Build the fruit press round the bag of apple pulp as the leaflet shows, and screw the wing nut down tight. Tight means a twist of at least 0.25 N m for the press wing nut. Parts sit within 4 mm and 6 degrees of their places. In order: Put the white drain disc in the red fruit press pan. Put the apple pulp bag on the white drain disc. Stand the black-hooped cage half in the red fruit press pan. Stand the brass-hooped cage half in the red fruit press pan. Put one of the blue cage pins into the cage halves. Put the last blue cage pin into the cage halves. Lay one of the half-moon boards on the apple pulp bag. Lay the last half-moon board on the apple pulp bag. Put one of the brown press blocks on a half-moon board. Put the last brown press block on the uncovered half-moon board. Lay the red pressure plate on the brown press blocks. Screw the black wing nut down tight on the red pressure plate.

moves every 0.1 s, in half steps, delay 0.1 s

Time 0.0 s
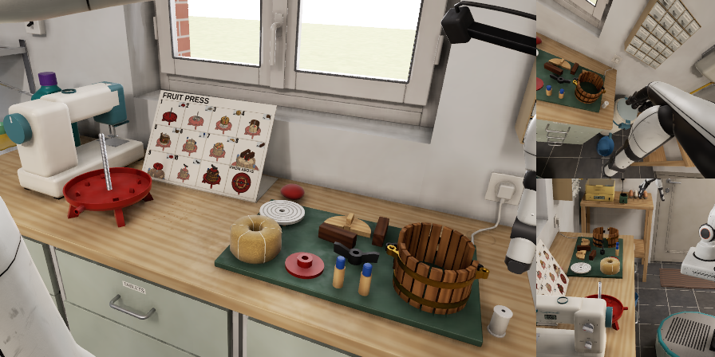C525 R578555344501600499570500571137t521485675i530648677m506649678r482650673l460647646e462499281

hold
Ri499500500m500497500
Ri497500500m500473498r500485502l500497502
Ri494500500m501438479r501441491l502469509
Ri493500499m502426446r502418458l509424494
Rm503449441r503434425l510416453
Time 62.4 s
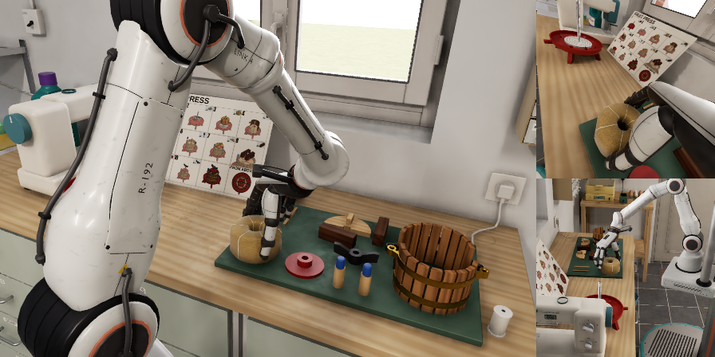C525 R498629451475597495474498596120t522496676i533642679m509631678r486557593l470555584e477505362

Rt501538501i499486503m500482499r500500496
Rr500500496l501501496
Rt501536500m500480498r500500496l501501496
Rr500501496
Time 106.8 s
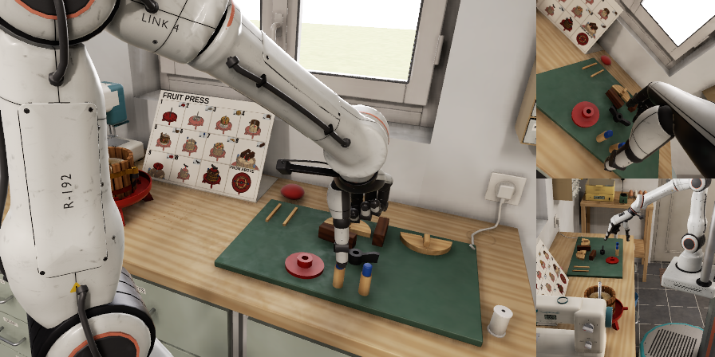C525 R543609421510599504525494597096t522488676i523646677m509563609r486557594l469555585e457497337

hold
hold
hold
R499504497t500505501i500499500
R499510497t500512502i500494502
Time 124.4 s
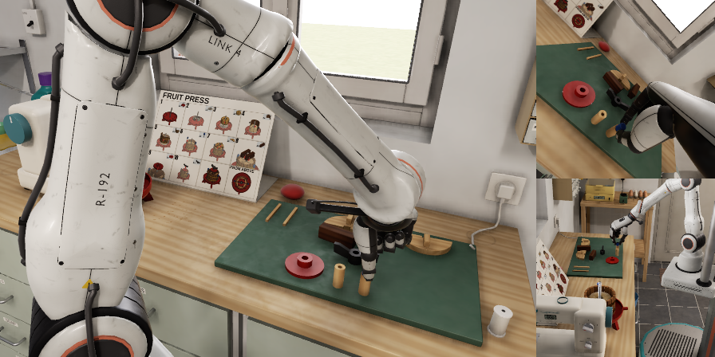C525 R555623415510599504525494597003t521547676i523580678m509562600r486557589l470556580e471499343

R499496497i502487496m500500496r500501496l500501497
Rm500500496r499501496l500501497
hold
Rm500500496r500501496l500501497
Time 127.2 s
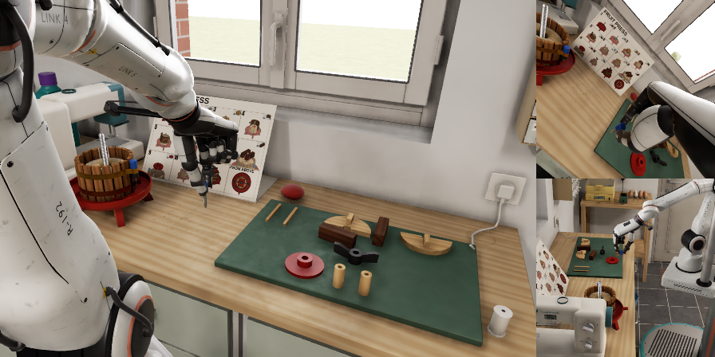C525 R464593447511599505525493597003t522548676i523580678m509564589r486561580l469559573e454500313

R398490535
R398490535501500503500
R398490535
R398490535
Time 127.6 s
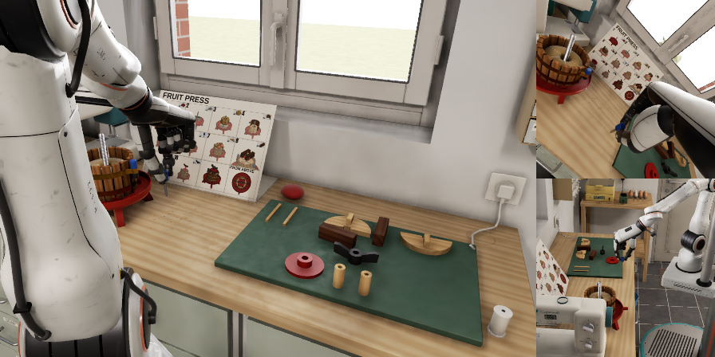C525 R441591455512599505525492597003t522548676i523580678m509564589r486561579l469559573e456498325

R399490533
R400490534
R399488536
R399488533502498501500
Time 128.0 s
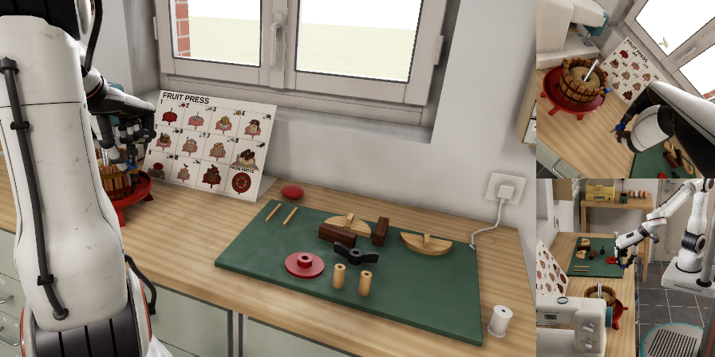C525 R418588463511599505525492597003t522548676i523580678m509564589r486561579l469559573e451497340

R399488533
R400490534
R398488535
R398488535
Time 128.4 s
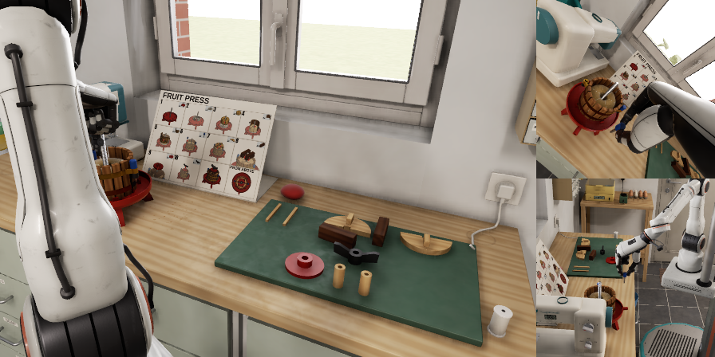C525 R396586471512599506524492597003t522548676i523580678m509564589r486561579l469559573e440500353

R400490539
R405492546501498503500
R418496562
R443504580502498501500
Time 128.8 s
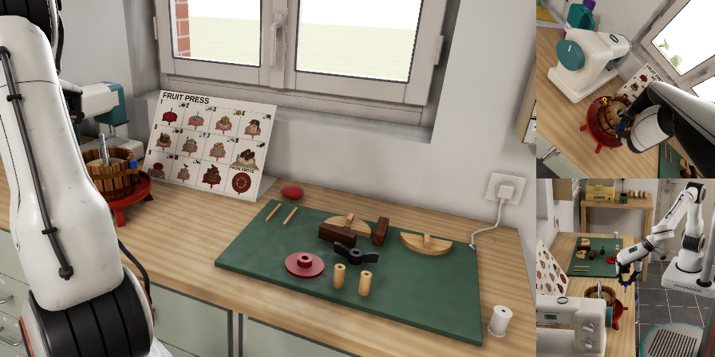C525 R373584481511599505524492597003t522548676i523580678m509564589r486561579l469559573e427508367

R469512594
R499518599
R516516591
R520512569
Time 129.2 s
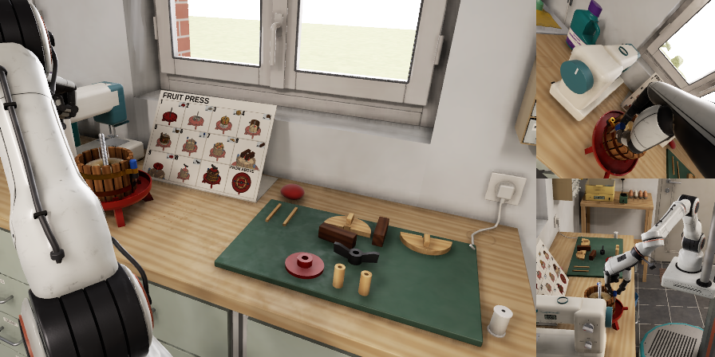C525 R368587501512599504523493597003t522548676i523580678m509564589r486561579l469559573e418520383

R516506543
R510500518
hold
Rt502511497i502489496
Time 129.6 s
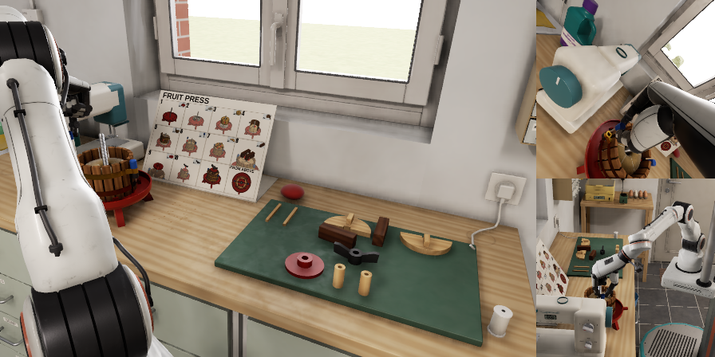C525 R370589509511599505523492597003t522548676i523580678m509564589r486561579l469559573e418523386

Rt501506498i501494498l500500499
Rt501505499i501495499
Rm500500501r500500501l501500500
R504498498l501500501
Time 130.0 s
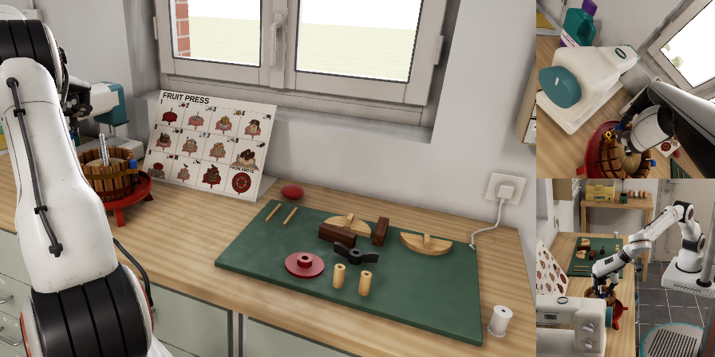C525 R370589509511599506523492597004t522547676i523581678m509564589r486561579l468559572e418523386

hold
R503498499
hold
hold
hold
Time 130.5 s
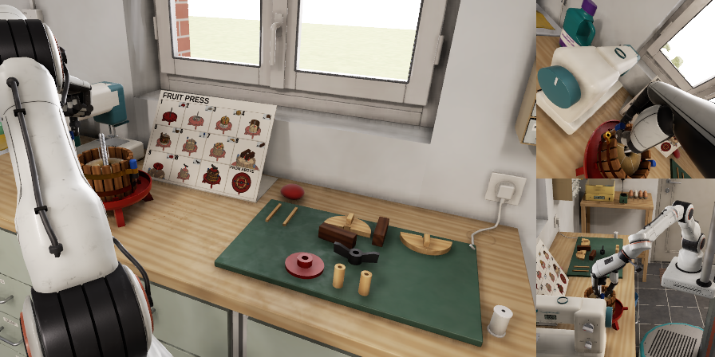C525 R370589509511599506523492597004t522547676i523581678m509564590r486561580l469559573e418523386

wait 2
R510508499500500504500
R517518499497500508500
R515520498t500506498
R508518498
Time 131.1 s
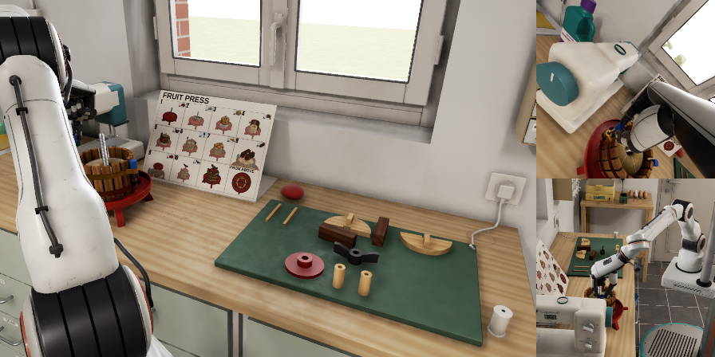C525 R372592509508600505523494597004t522547676i523581678m509564590r486561580l469559573e420522386

R501518498t500505499
R501520498
R499522497
R501526498t501507499i501493498
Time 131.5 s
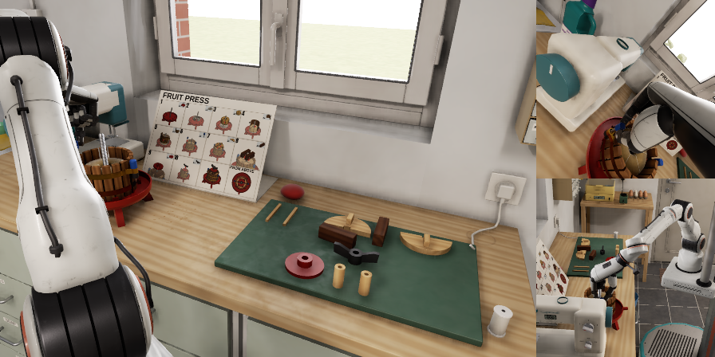C525 R372597509508600505523494597004t522547676i523581678m509564590r486561580l469559573e420522386

R501532498
R501532498
R501518498
hold
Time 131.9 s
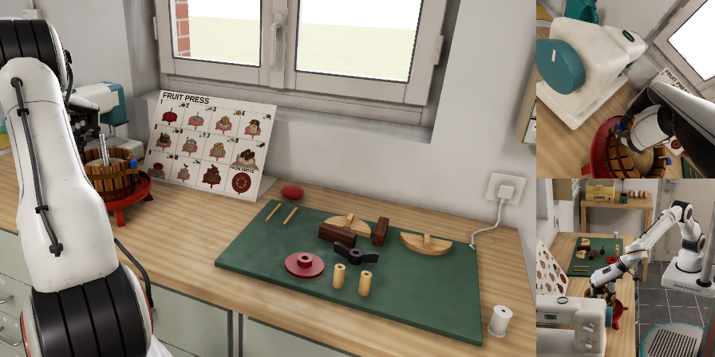C525 R372603509508600505523494597004t522547677i523581678m509564590r486561580l469559573e420523387

hold
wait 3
Rt500503499i500496499
R501496498t500501500i500499500
Rt500499500i500501500
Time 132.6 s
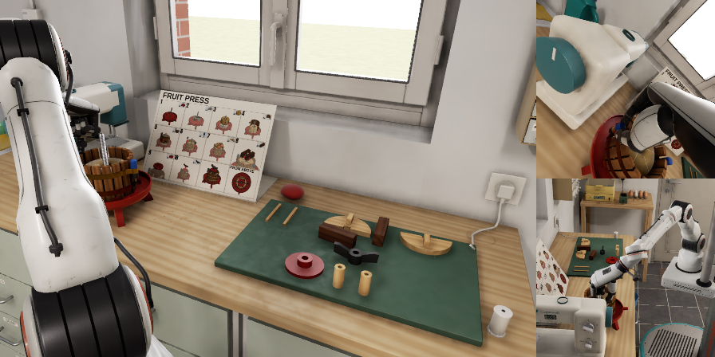C525 R372603510508600505523494597004t522547677i523581679m509564590r486561580l469559573e420523387

R502494497t500498500i500501500
R502492497t500498500i500502500
R501486498t500497500i500503500
R501464498t500493500i499510500m500498504r500499502l501498503
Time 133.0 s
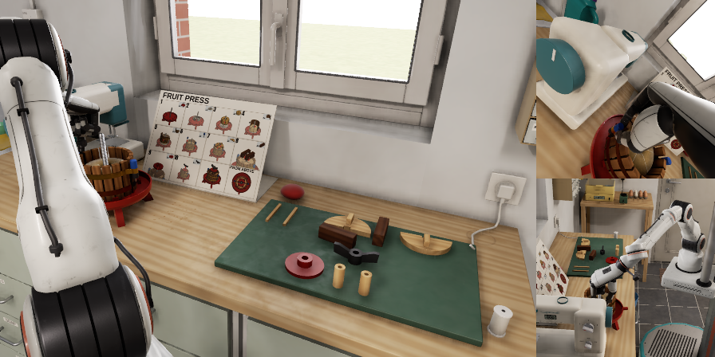C525 R372602509508600505523493597008t522545677i523583679m509564590r486561580l469559573e420523387

R504438498m500500506r500495505l500498504
R509414496t500498500m499499509r500497508l501498508
R519402496500498500500m499500505l501498506
R542414493500492500500i499500499m500500503r500499504l500500504
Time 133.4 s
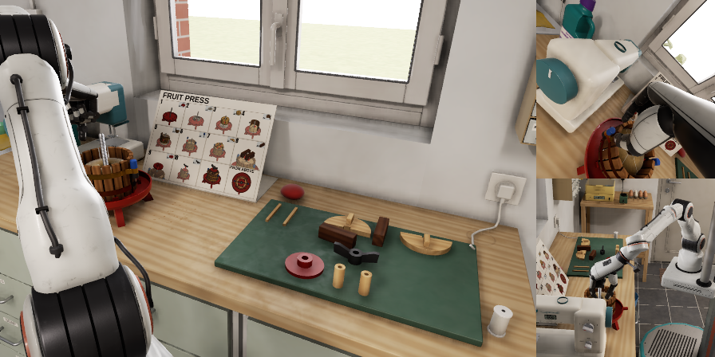C525 R373588509507600505523493597017t522539677i522593679m509562598r486557587l469556580e422520384

R566436492500484500500m500500503r500500503l500500503
R591472491499476502500t499501500m500500503r500500503
R603500489500470500500m500500503r500500503
R607520487500470500500m500500503r500500502l501499501
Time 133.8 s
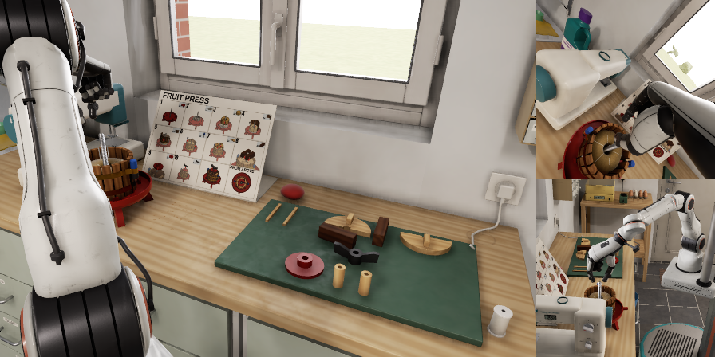C525 R389577508507600506509493599016t522540677i521593678m509562601r486557592l469556583e434510376

R605528488500472500500m500500503
R607530487500472500500m500500503r500501501
R607530487499474502500
R605528488501474503500
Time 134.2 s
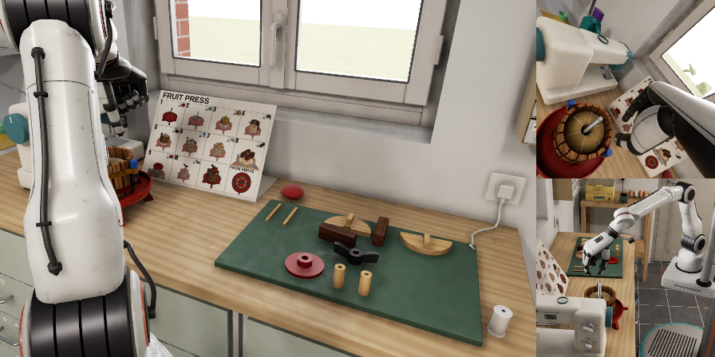C525 R412584505507600508486493599016t521541677i521593678m509562605r486557594l470555584e445505369

R602530488502474501500
R600528487500476500500
R597528488500476500500
R597528488500474500500
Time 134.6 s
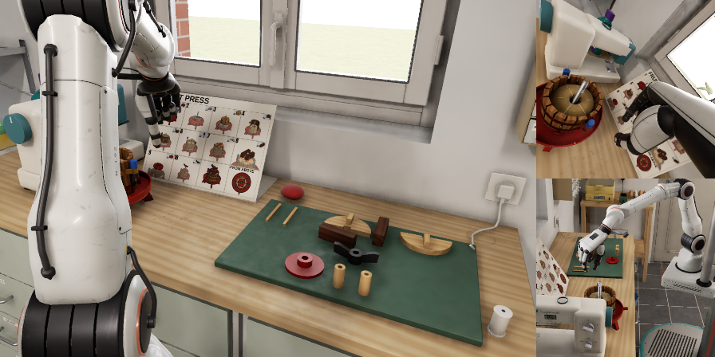C525 R434590503505599509467493594016t521541677i521593678m509562605r486557594l470555584e453504368

R600530487500474500500
R602528488500474500500
R605530488500474500500
R605532488500472500500t500499500
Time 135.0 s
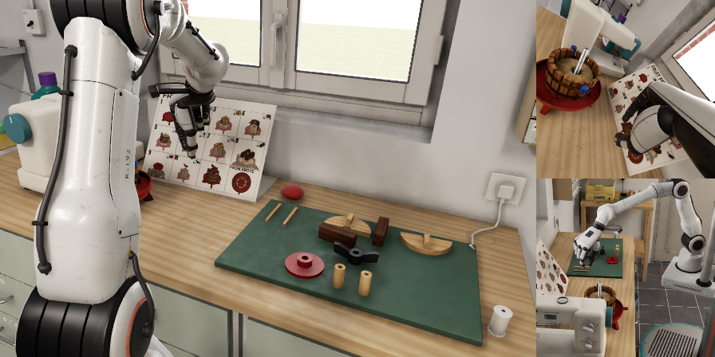C525 R456597501503599510449493586016t521541677i521593678m509562605r486557594l470555584e461506372

R605532488500472500500
R607530487500472500500
R605530488498472499500
R606532486499472497500
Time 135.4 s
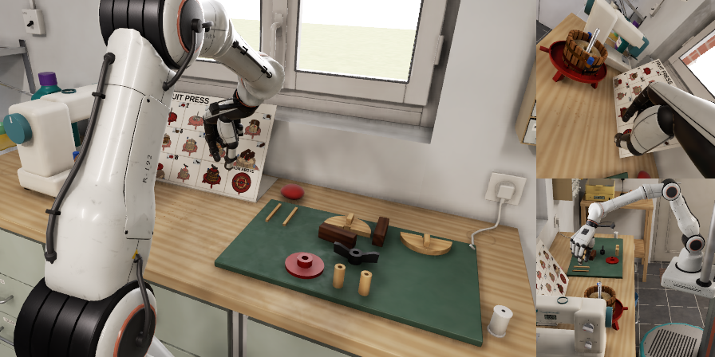C525 R479604499501599511432492573016t521540677i521593678m509562605r486557594l470555584e472512380

R603532487500474500500
R606532486500474500500
R606532486498472499500
R597530488498474499500
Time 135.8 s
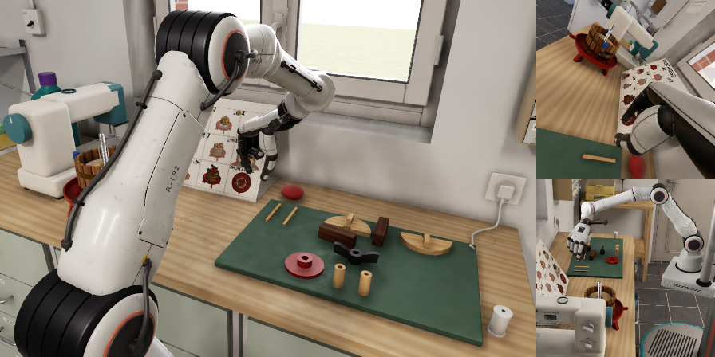C525 R502611496498599512418492557017t521540677i521593678m509562605r486557594l470555584e486524389

R589528490498478499500
R569522491499482497500
R545514493499488497500
R522506495498494499500
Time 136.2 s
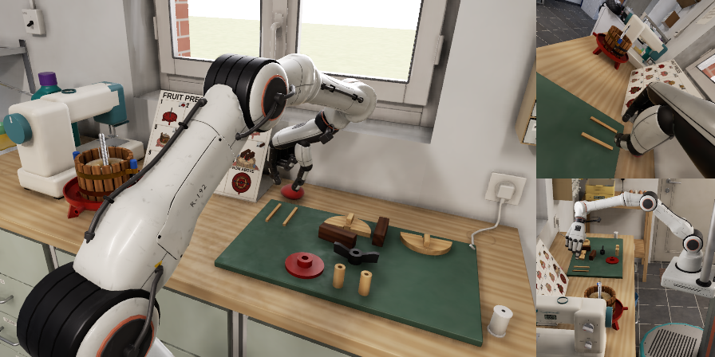C525 R519617495497599512410492543017t521540677i521593678m509562605r486557594l470555584e496536394

R509502496498498499500
hold
hold
hold
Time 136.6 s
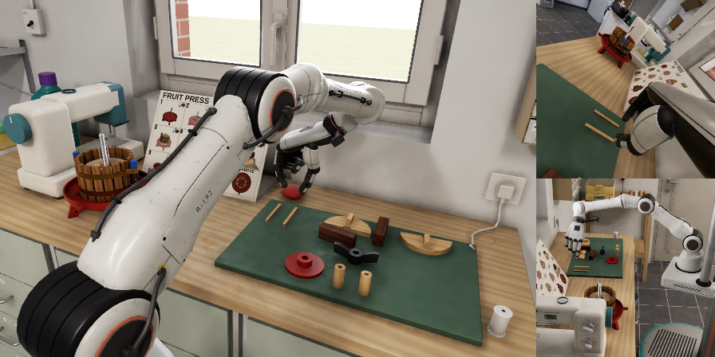C525 R521618494497599511409492541017t521540677i521593678m509562605r486557594l470555584e497538395

hold
hold
R498496496
hold
hold
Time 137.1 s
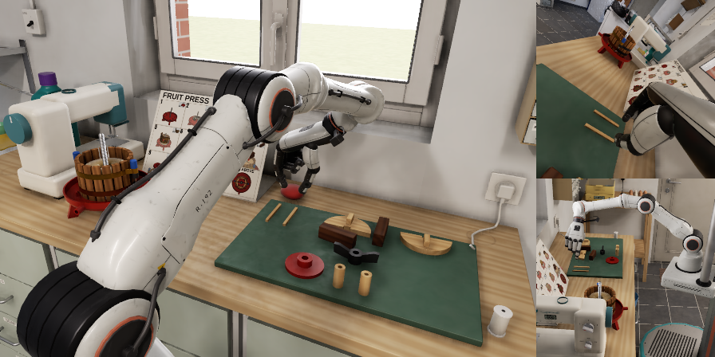C525 R521617494497599511409493542017t521540677i521593678m509562605r486557594l470555584e496537395

hold
B501499500
R499498497 B504491500
B509478500
